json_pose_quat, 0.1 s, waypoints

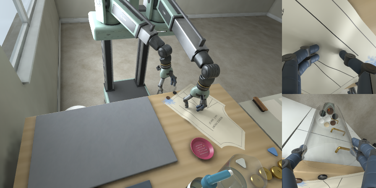R 501 93 -23, 22 18 -96, -40 91 8, 91, tips 0 -55 146, 12 53 147, -12 53 147. L 708 143 17, 0 0 -100, -45 -89 0, 42, tips 0 31 146, 12 -29 147, -12 -29 147. Camera 1142 -363 679, -64 28 -72, 31 95 9
{"right": {"position": [0.501, 0.093, -0.023], "rotation": [0.128, -0.196, 0.970, 0.067], "gripper": 0.091, "thumb": [0.000, -0.055, 0.146], "index": [0.012, 0.053, 0.147], "middle": [-0.012, 0.053, 0.147]}, "left": {"position": [0.708, 0.143, 0.017], "rotation": [0.001, -0.973, 0.233, -0.002], "gripper": 0.042, "thumb": [0.000, 0.031, 0.146], "index": [0.012, -0.029, 0.147], "middle": [-0.012, -0.029, 0.147]}}

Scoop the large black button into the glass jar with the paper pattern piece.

{"right": {"position": [0.501, 0.093, -0.022], "gripper": 0.076, "thumb": [0.000, -0.023, 0.143], "index": [0.012, 0.024, 0.145], "middle": [-0.012, 0.024, 0.145]}, "left": {"position": [0.686, 0.133, 0.015], "rotation": [0.000, -0.973, 0.232, -0.001], "gripper": 0.040, "thumb": [0.000, 0.030, 0.145], "index": [0.012, -0.029, 0.146], "middle": [-0.012, -0.027, 0.147]}}
